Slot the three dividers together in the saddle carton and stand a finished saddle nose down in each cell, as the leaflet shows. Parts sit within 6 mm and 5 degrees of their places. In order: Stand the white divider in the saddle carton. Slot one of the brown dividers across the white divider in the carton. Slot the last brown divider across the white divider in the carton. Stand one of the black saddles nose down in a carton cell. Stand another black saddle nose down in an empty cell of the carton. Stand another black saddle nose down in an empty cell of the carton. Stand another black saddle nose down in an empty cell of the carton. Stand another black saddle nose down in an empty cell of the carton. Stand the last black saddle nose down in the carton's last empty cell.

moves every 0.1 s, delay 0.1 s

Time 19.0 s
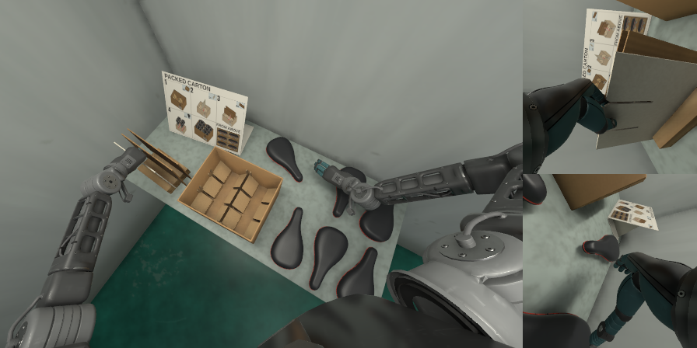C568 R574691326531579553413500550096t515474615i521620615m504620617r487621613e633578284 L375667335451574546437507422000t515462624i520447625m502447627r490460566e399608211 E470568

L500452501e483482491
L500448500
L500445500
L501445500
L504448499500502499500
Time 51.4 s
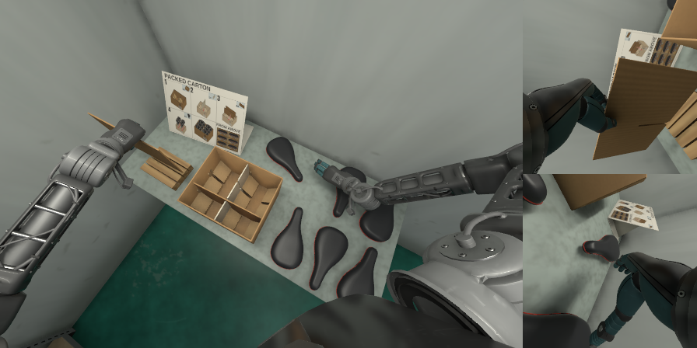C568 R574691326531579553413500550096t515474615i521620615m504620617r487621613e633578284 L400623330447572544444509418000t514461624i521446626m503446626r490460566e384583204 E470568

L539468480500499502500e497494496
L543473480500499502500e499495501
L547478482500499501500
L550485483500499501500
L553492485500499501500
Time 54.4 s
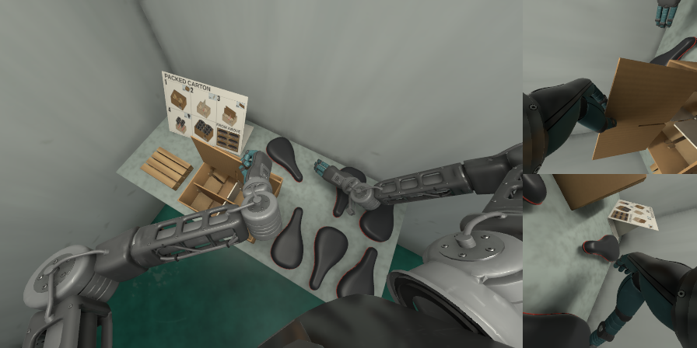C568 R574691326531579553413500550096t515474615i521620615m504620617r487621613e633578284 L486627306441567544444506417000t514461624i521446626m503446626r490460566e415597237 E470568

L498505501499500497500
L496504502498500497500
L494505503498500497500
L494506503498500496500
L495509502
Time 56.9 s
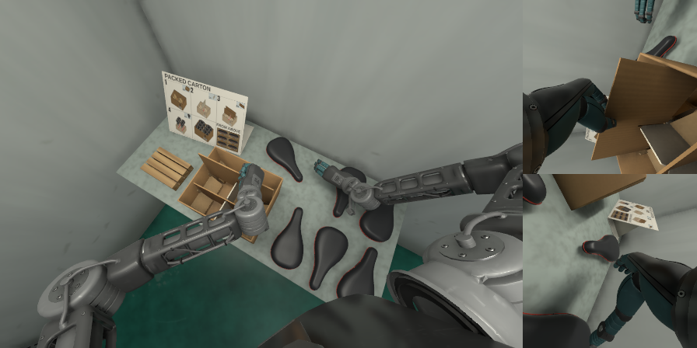C568 R574691326531579553413500550096t515474615i521620615m504620617r487621613e633578284 L483655308447574540445506417000t514461624i521446626m503446625r490460566e413607229 E470568

L499529499
L499530500e505509497
L499531500e506509497
L499530501e507509497
L500527501e507509497
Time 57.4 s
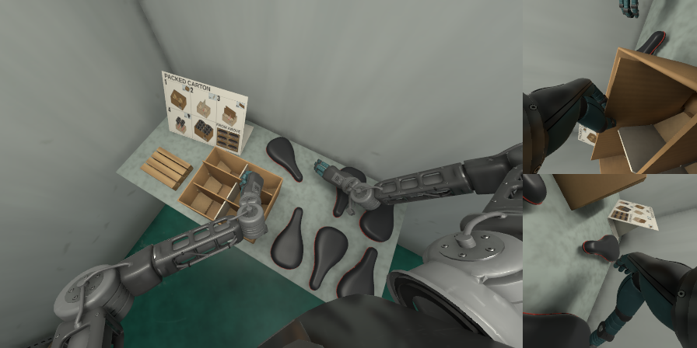C568 R574691326531579553413500550096t515474615i521620615m504620617r487621613e633578284 L483670308447574541445507417000t514461624i521446626m503446625r490460566e416612226 E470568

L499522500e505507497
L499514500
L499509500
L500505501
hold
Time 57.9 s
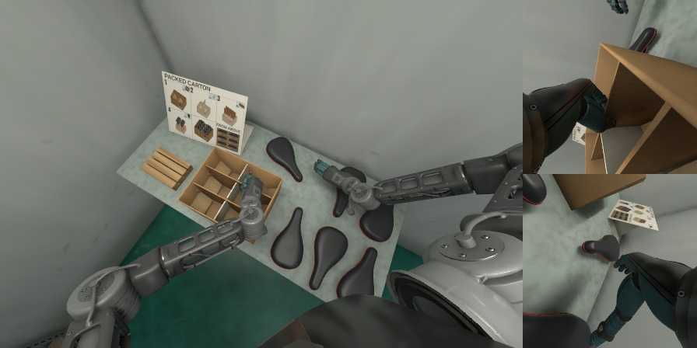C568 R574691326531579553413500550096t515474615i521620615m504620617r487621613e633578284 L483677308447574541445507417000t513461624i521446626m503446625r490460566e418615225 E470568

L499502500
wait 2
L499502500t500499500i500500499m501500500
Lt501500500i500501500m500501500
R500500498 L501498499t500502500i500498500m499498500
R500500496 L503492498t500504500i499496500m499496500
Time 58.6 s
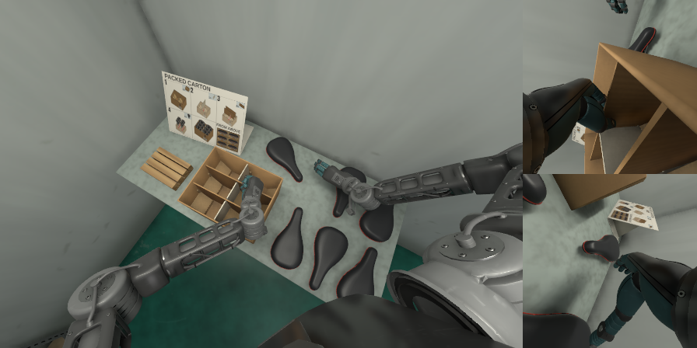C568 R574691326531579553413500550096t515474615i521620615m504620617r487621613e633578284 L483677307447574541445506417002t513462624i521445626m503445626r490460566e418615225 E470568

L507484497t501509500i500490500m500490500
R500500497 L510479496t501507500i501492500m502492500
R500500498500499500500 L510476496i502495500
R500501498 L507475497t501501500m503499500e498492507
L497475504499499498500i501500500e493488506
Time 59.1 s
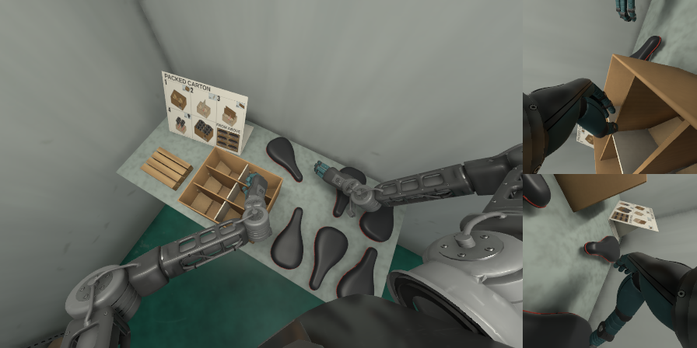C568 R574691324530579554413500549096t515474615i521620615m504620617r487621613e633578283 L487667306447574541445507417019t514470624i523436626m505436626r490460566e418613227 E470568

R500500500 L486477512497499497500i501500500
L472479520496499496500
L464480526496499496500
L459481529495498495500e480478499
L459481530495498495500e482477500
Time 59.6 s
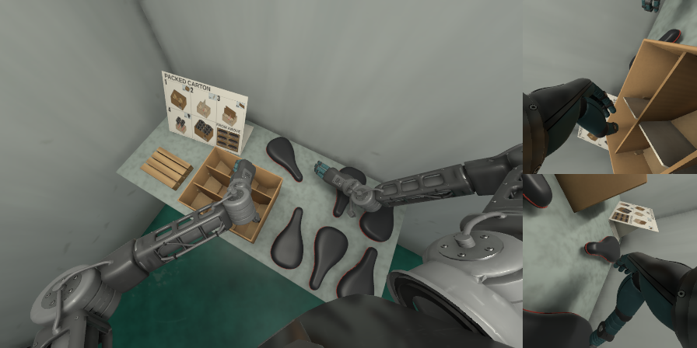C568 R574691324530579554413500549096t515474615i521620615m504620617r487621613e633578283 L470655318452581533448504415019t515470624i524436626m506436626r490460566e409604227 E470568

L459481530495498495500e484478500
L459481529496498494500e487479501
L459481529496498494500
L459481529495498495500
L462482528495499495500
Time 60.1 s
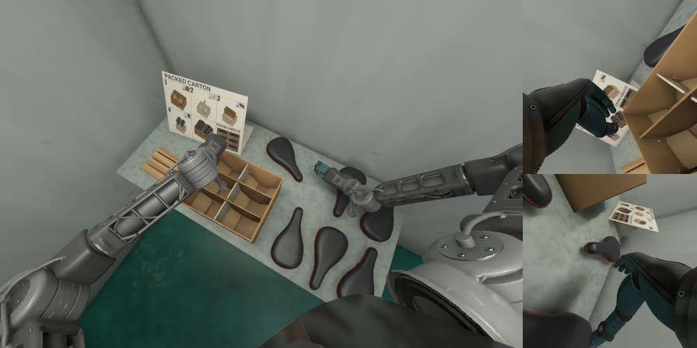C568 R574691324530579554413500549096t515474615i521620615m504620617r487621613e633578283 L451646332459588525451502413019t515470624i524436626m506436626r490460566e403593228 E470568

L467484526496499496500
L475489518498499497500
L485492511499499498500
L492497505
hold
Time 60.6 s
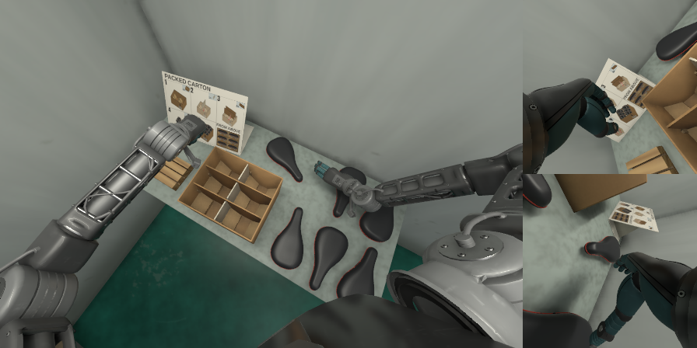C568 R574691324530579554413500549096t515474615i521620615m504620617r487621613e633578283 L440641340463591521452500412019t515470624i524436626m506436626r490460566e403588231 E470568

L499500501500500500500
hold
hold
hold
B496497500
B486491501
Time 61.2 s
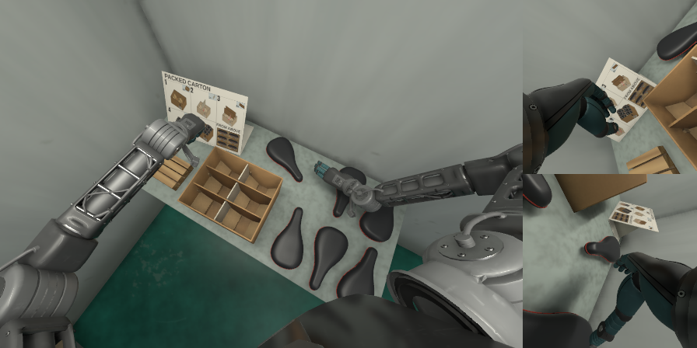C568 R574691324530579554413500549096t515474615i521620615m504620617r487621613e634578283 L440640340463591521452500412019t515470624i524436626m506436626r490460566e403588230 E470568

B472484501
B460478501
B456474501
B459475502
R500499502500500500500 B468482502
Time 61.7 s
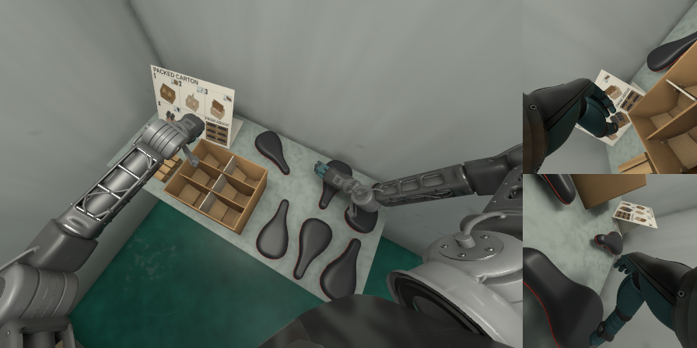C569 R583694321530579554413500549096t515474615i521620615m504620617r487621613e640581282 L449644337463591520453501412019t515470624i524436626m506436626r490460566e410591228 E470568

B483490501
hold
hold
hold
R500501498
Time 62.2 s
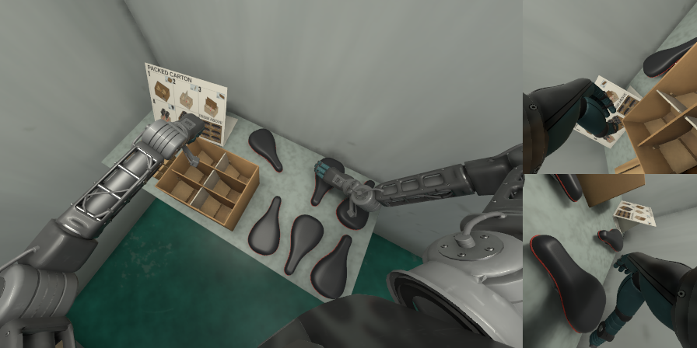C568 R572694328530579553413500549096t515474615i521620615m504620617r487621613e632580288 L438643345463591521452500412019t515470624i524436626m506436626r490460566e401590235 E470568

hold
hold
hold
hold
hold
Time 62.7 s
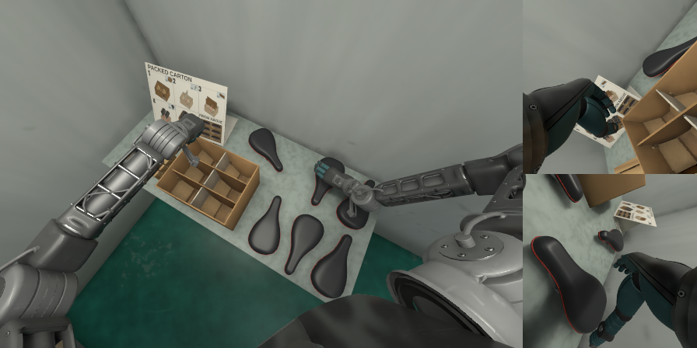C568 R573693328530579553413500549096t515474615i521620615m504620617r487621613e632580288 L438643345463591521452500412019t515470624i524436626m506436626r490460566e401590235 E470568

hold
R500505500
R501511501
R502518502500501500500
R503524504
R503528506
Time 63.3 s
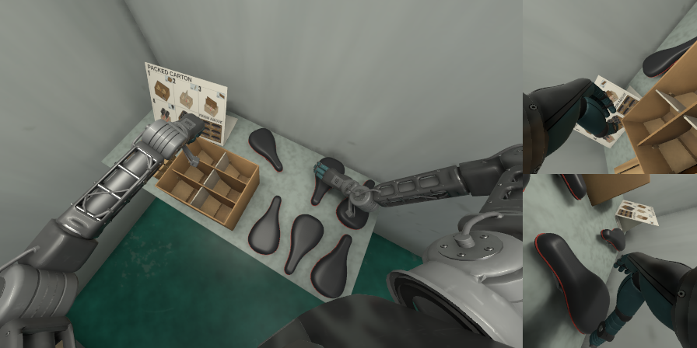C568 R573701329531579553414500550096t515474615i521620615m504620617r487621613e630586288 L438643345463591521452500412019t515470624i524436626m506436626r490460566e401590235 E470568

R504528507
R504527506
R504525506
R503519505
R502512504
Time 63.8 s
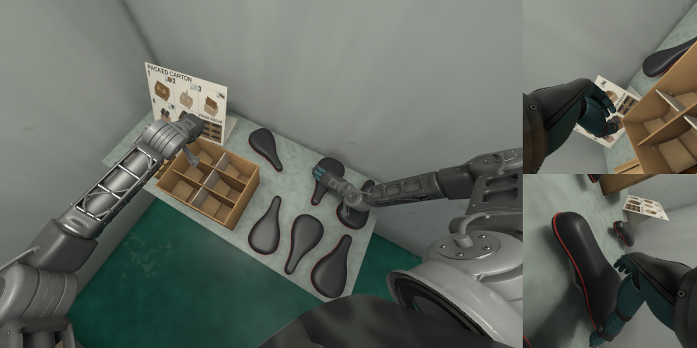C568 R575713332531579553414500550096t515474615i521620615m504620617r487621613e626596288 L438643345463591521452500412019t515470624i524436626m506436626r490460566e401590235 E470568

R501505502
hold
R500500500
hold
Rt500503502i500494504m500494504r500494504 Lt500505500i500495500m500495500
Rt500512508i500488508m500488508r500488508 Lt500517500i500483500m500483500
Rm500488507r500488508 Lt500526500i500474500m500474500
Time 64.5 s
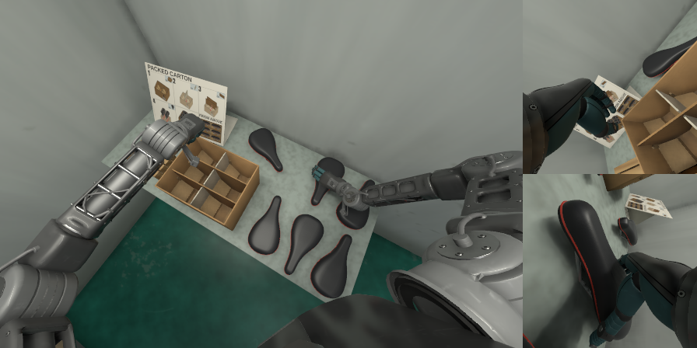C568 R575715333531579553413500550096t515475616i521617617m504618619r487618615e625597288 L438643345463591521452500412024t515472625i524434626m506434626r490460566e401590235 E470568

Ri500487507m500501499r500488505
Rt500505502i500497501m500500499r500493502 Lm500488499
Rt500521505i500491503m500494501r500497501
Rt500538506i500484504m500487503
Rt501548504i500476505m500485503r501494502
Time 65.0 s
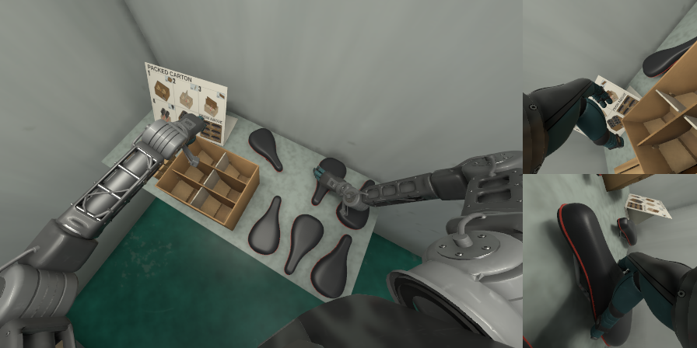C568 R575715333531579553413500550096t515486622i521608623m504611622r487609621e625597288 L438643345463591521452500412072t515497624i524410626m506409625r490460566e401590235 E470568

Ri499476505r501491502 L501499500
Rr501490502 L505497499499500499500
Rm500486502 L510493497498499498500
Rr501492502 L518488495496498497500
L525483493495498496500
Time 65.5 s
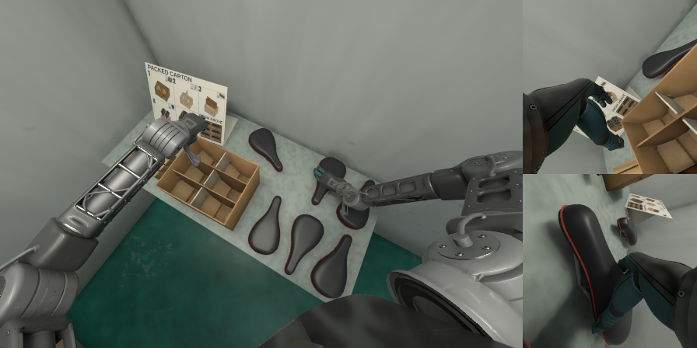C568 R575715333531579553413500550096t515487623i521607623m504611623r487609621e625597288 L441641344465592518453499412072t514497624i524410626m506409625r490460566e402589236 E470568

L529480492494498495500
R501500499 L530480491493497494500
R500496499 L531479492493497494500
R500489499 L532479492493498494500
R500477501 L531478492493498494500
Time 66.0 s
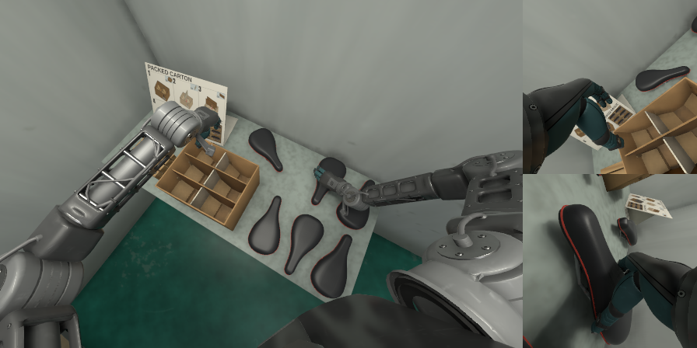C568 R575714333531579553413500550096t517487623i521607623m504611623r487608621e626595288 L457630339473596506457493410072t515497624i524410626m506409625r490460566e407585242 E470568

R500468502t498544502r502491502 L530478492493497495500
R496463500502500499500 L531478492493497495500e513488513
R491462496504499497500t497544502m500485502 L532479491493497494500e514489513
R482464493508498495500 L530479491493497494500e514490512
R476467491512497493500 L530480492493497494500
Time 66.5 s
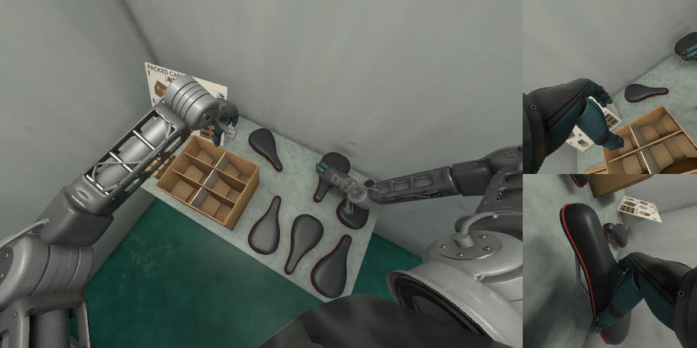C568 R573697332533576557413501549096t517487623i521607623m504610623r487608621e630584288 L473619334483598492460486409072t515497624i524410626m506409625r490460566e414580249 E470568

R470470489515496492500 L531479492493498494500
R468470488516496491500t496544502 L531479492493498494500
R467471487516496490500 L531479492493497494500
R467470488516496490500 L530480491493497495500
R467471488516496490500e486523505 L530479491494497495500e516487509
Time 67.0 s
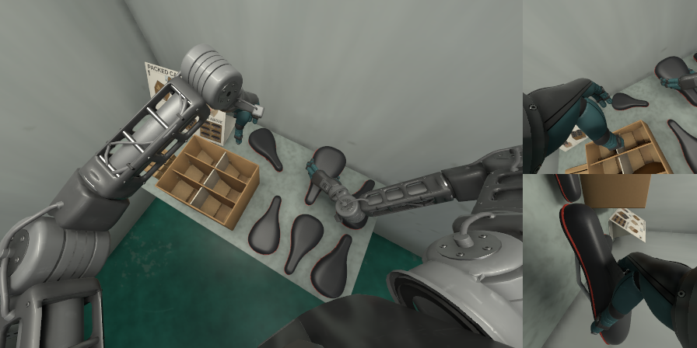C568 R557680327538552576410502544096t516487623i521607623m504610623r487608621e627592289 L490608329494598479463478410072t515497624i524410626m506409625r490460566e423576255 E470568

R467471488516496491500 L531479492494498494500e513477508
R467471489516496491500 L529480493494498494500e513472508
R468471489516496490500t496544502i500478504 L526482493494498495500
R468470489516496490500 L520486494495498496500
R468471489516496490500 L514492496497499497500
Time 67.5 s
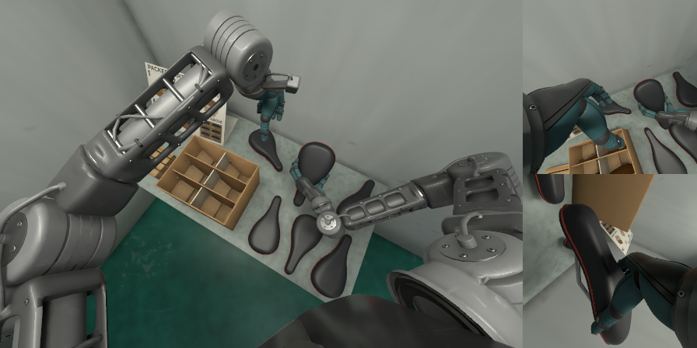C568 R538662321538517591408507538096t516487623i522606623m504610623r488608621e618606291 L506597324505594467464471411072t515497624i524410626m506409625r490460566e430567258 E470568

R468471489516496490500 L506495498499499499500
R468471489516496490500 L502498500
R469471490516495491500
R469471490516495491500
R470472491515496491500e478513506 Le495483498
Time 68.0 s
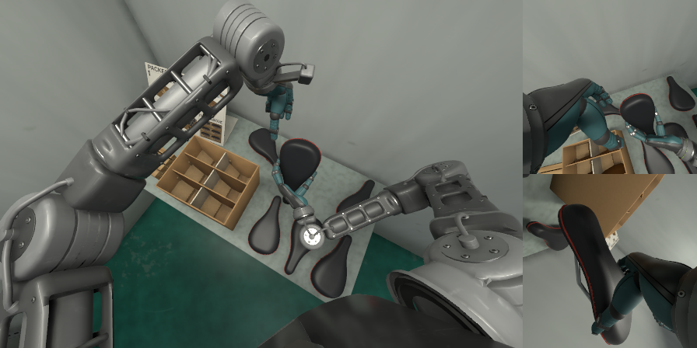C568 R523647316532487594406512533096t515487623i522606623m504611623r488608621e607616292 L508596323506594466465470411072t515497624i524410626m506409625r490460566e432566259 E470568

R472474492513497491500e479510507
R479480494510497493500t497543503i498480504m500485502r502490503
R488487496507498496500
R495494498504499498500
Rr502488503
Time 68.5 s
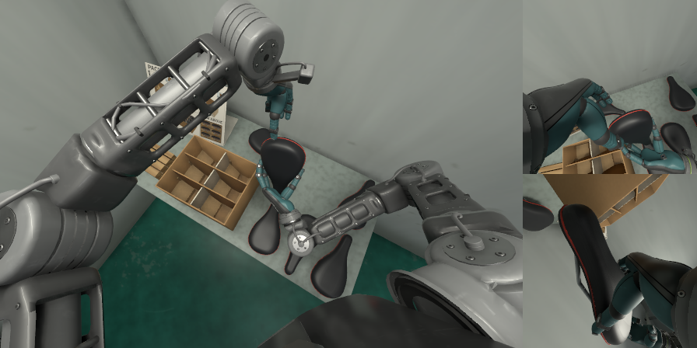C568 R512635312525466591407517532096t515487622i522606623m504610623r488608621e601619294 L508596323506594466465470411072t515497624i524410626m506409625r490460566e431562258 E470568

hold
hold
L502504499500501500500t500495500i500503500m500505500
L503508498500502501500e499496499
L505515497499502502500i500503500m500505500e502492500
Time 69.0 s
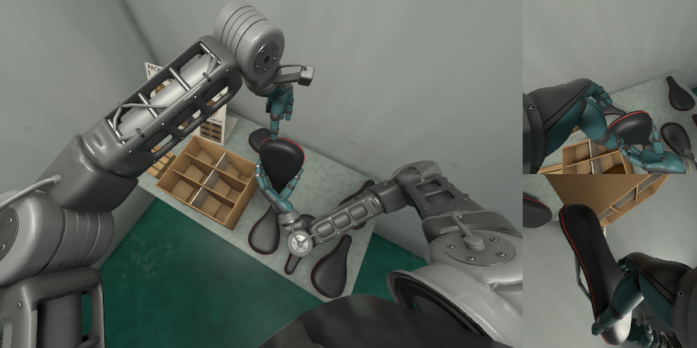C568 R511635312524465591407517532096t515487622i522606623m504610623r488608621e600619294 L509598323504594466464470412065t515493624i524412626m506413625r490460566e431562258 E470568

L505519497499502502500t500496500i500503500m500505500e503492501
Rt499543503r501488503 L505523495500502502500t500496500i500503500m500505500e499496499
L504523493500502501500t500496500i500503500m500505500e497500499
L502524492t500496500i500504500m500505500e494507498
L501522492t500496500i500504500m500505500e495509499
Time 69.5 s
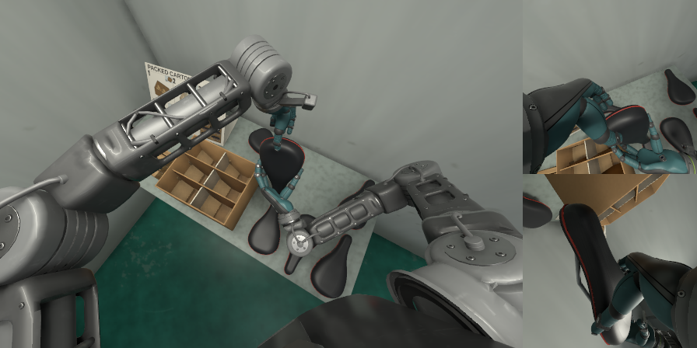C568 R511635312524465591407517532096t516487622i522606623m504610623r488608622e600619294 L511610319501594465462468413054t515488624i524417626m506421625r490460566e430561258 E470568

L500517495t500496500i500504500m500505500
L500511497t500496500i500504500m500505500
L500505499t500496500i500505500m500505500
L500503499t500496500i500505500m500505500
Lt500496500i500506500m500505500
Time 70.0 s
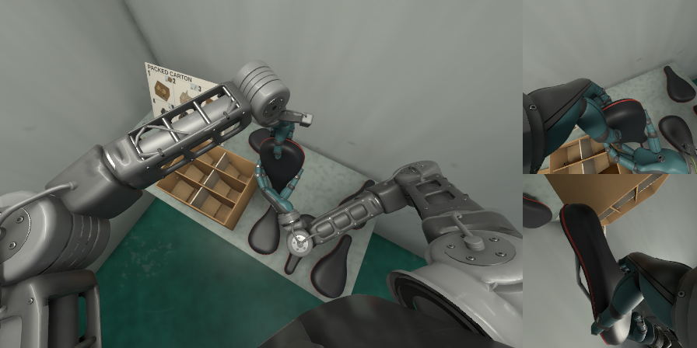C568 R511635312524465591407517532096t516487622i522606623m504610623r488608622e600619294 L511615318501594465462468413042t515482624i523423626m506428625r490460566e429563258 E470568

L500501499t500496500i500506500m500505500
L500501500t500496500i500506500m500505500
L500502500t500495500i500506500m501500500
Lt500500499i500506500m500499500
Lt500501500i500507500
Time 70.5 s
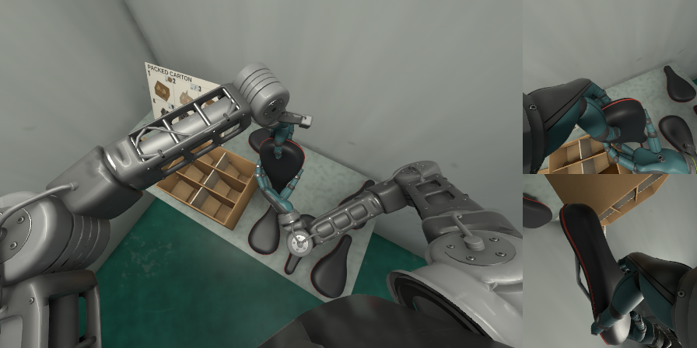C568 R511635312524465591407517532096t516487622i522606623m504610623r488608622e600619294 L511615318501594465462468413033t515479625i524431626m507430625r490460566e429563257 E470568

Lt501491499i500505499m500505499
Lt502474493i499511496m500512496r500500498
Rt497532504i498486503m500489502r502491502 Lt504460485i498517493m499518492r500500497
R500500500t499511503i499495502m500496501r501497501 Lt504459483i497520493m499519492
R499500499t500499500i500501500m500501500r500501499 Li497521493m499520492r500500497
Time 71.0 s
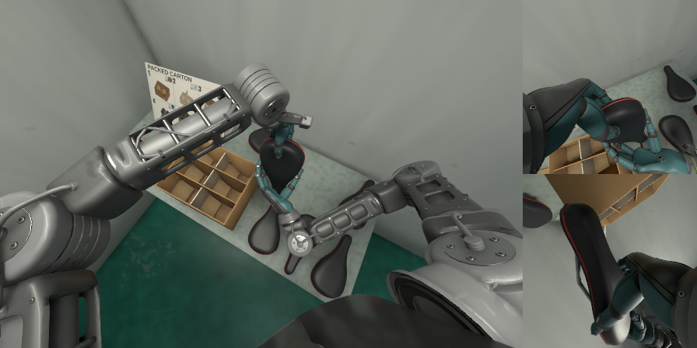C568 R511635312524465591407517532096t516486622i522607623m504610623r488608621e600619294 L511615318501594465462468413029t515476624i524432625m506432625r490460563e429564258 E470568

R497500494t500497499i500503498m500503498r500503498 Lr500500497
R495499488t499497499i500504497m500505496r500505497 L499499500
R491499477t499489494i500517489m500512491r500509494 L494496502501500500500i497522492m498521491r500500497
R489500468t502488492i500513492m500509494r500509494 L488491504502500500500
R490503465498500501500t502492494i499506497m500504498r500508495e487523480 L478485508503501500500
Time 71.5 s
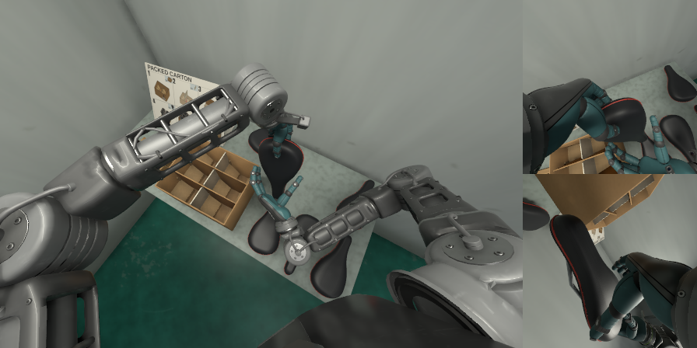C568 R508635303524466591407517532096t517475617i522621615m504621616r488617616e596625290 L509614318501594467462470413029t515476624i524432626m506432625r490459559e427563257 E470568

R495507469496501503500t498498497i499498501e493522475 L470482511504502500500r500499498
R505515478492502505500e505517471 L466479513504502500500
R515522486488503507500t498501500i500499500e513509475 L464477513505501500500
R522527492486504508500e517501483 L462479514505501500500r500499499
R523528494485504509500 L461482514505502500500
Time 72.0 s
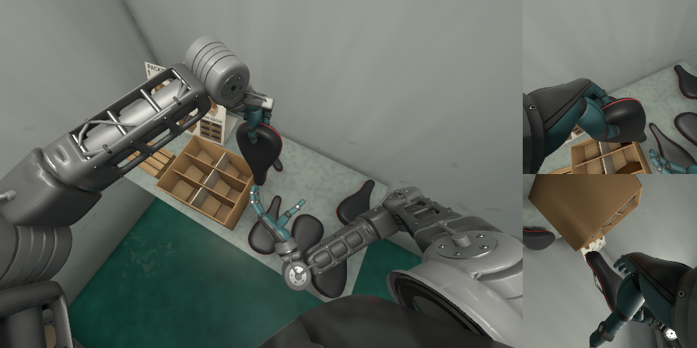C568 R512644293531484594407513533096t515474615i521619615m504620617r488621613e598631278 L491604325501597475459477411029t515476624i524432626m506432625r490458557e417560252 E470568

R523529494484504509500 L460484514505502500500
R523530491484504509500e522497482 L459486514505502500500r500499499
R522530489484504510500e521497481 L459489514506502500500
R520530487484504510500 L459491514506502500500
R518529486484504509500 L458493515506502500500e486500489
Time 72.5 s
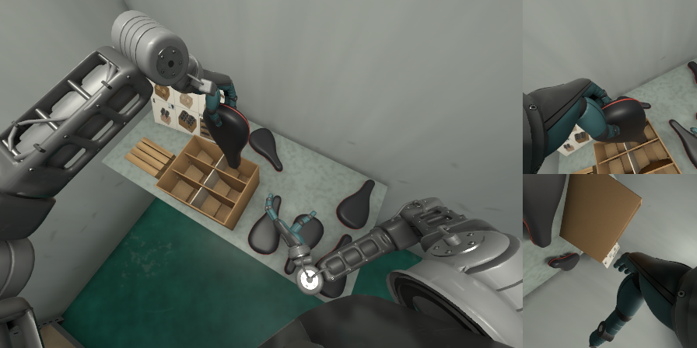C568 R525663286538521590407506537096t515474615i521619615m504620617r488621613e608629271 L467597334500599486456488411029t515476624i524432626m506432625r490457556e408560246 E470568

R518529484484504509500 L457495515506501500500
R517528481484504510500 L457499514506501500500
R515528480484504510500 L459501514506502500500
R514527479484504509500 L460503514505502500500
R513526478484504509500 L463504512505501500500
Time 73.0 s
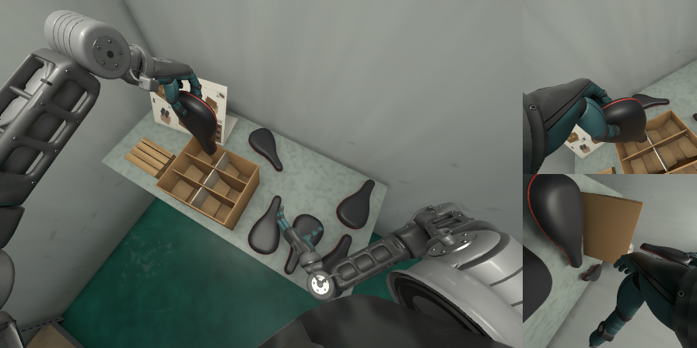C568 R533677277538549578410502543096t515474615i521619615m504620617r488621613e615626267 L447598341500600496453496412029t515476624i524432626m506432625r490457556e402563241 E470568

R512525475484504509500 L472504509504501500500
R511523474484504509500 L482503506503501501500
R509522474485504509500 L491500503
R508520476486503508500e506494499
R506515482489502506500
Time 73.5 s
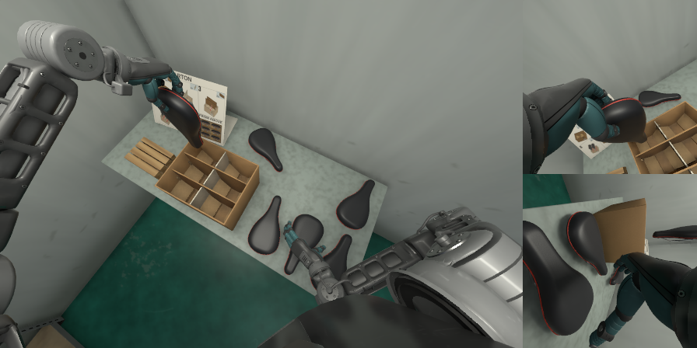C568 R538690262533574559413500548096t515474615i521619615m504620617r488621613e619623264 L438599344500600500452500412029t515476624i524432626m506432625r490457556e400565239 E470568

R504509489493502504500
R502504494
R500501498499500501500
R499500500
hold
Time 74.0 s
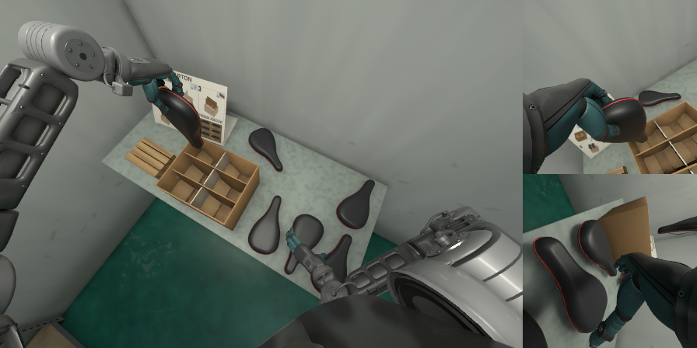C568 R539693259530579553413500550096t515474615i521619615m504620617r488621613e620622264 L438599344499600500452500412029t515476624i524432625m506432625r490457556e400565239 E470568

hold
hold
L500505501500500499500t504466488i497519494m500517493
L500511502t503470490i497517495m500515494
L500510501t503473492i498515496m499514495
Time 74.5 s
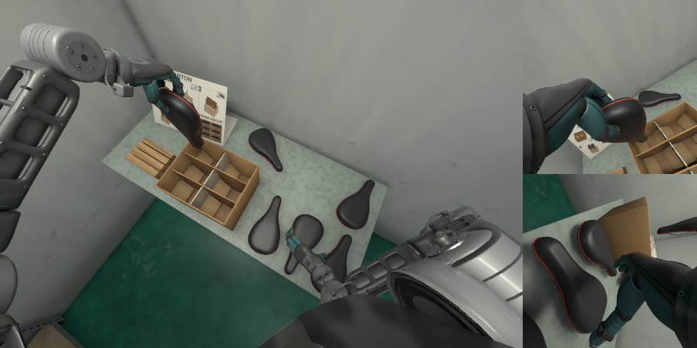C568 R539693259531579553413500550096t515474615i521619615m504620617r488621613e620622263 L438603345500600500452500412029t515477624i523432626m507432625r490457556e400567239 E470568

L500504500t503476493i498514496m499513495
L500500500t503477493i498513496m499512495
Lt502478494
Li499512497m500511496
Lt501479495m500510496
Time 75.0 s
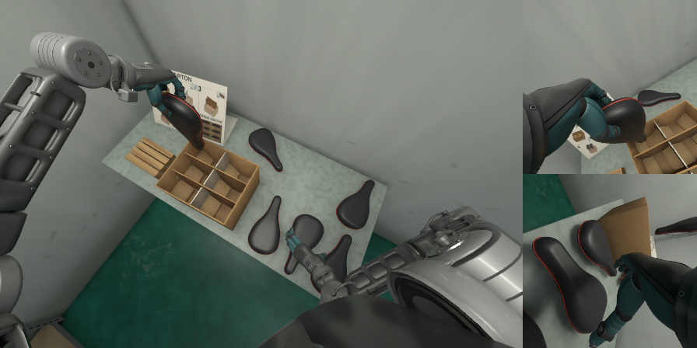C568 R539693259531579553413500550096t515474615i521619615m504620617r488621613e620622263 L438603345500600500452500412030t516478624i523432626m506433625r490457556e400567239 E470568

L500499501t501479495i499511497
R500503501 L500503501501500500500
R501507502 L499508500501501500500t501479495e498502498
R501512502500501500500 L499517500502501500500i499510497e497507497
R501515503 L499525500502501500500m499509497e497510497
